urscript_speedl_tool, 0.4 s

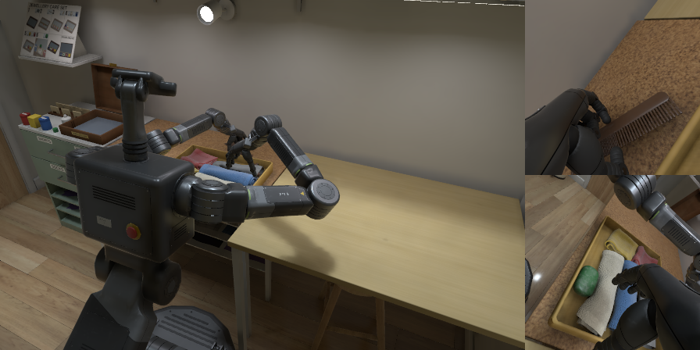R -82 697 1133, 0 100 0, -86 0 50, 96, tips 15 -10 124, 21 103 125, 4 104 126, -13 104 122, -28 99 105. L -123 825 1518, 0 100 1, -74 0 -67, 22, tips 16 -21 107, 17 -71 108, 6 -45 64, -10 -42 57, -21 -41 52. Base. Camera 1602, 0 54 84, 100 1 0

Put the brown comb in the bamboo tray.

speedl(in_tool([0.000, 0.000, 0.000, 0.00, 0.00, 0.00]), a=5) # right
rq_move(0) # right
set_thumb([0.000, 0.000, 0.000]) # right
set_index([0.000, 0.000, 0.000]) # right
set_middle([0.000, 0.000, 0.000]) # right
set_ring([0.000, 0.000, 0.000]) # right
set_little([0.000, 0.000, 0.000]) # right
speedl(in_tool([-0.001, -0.001, -0.024, 0.00, 0.00, 0.00]), a=5) # left
rq_move(238) # left
set_thumb([0.000, 0.000, 0.000]) # left
set_index([0.000, 0.000, 0.000]) # left
set_middle([0.000, 0.000, 0.000]) # left
set_ring([0.000, 0.000, 0.000]) # left
set_little([0.000, 0.000, 0.000]) # left
set_base([0.000, 0.000, 0.000])
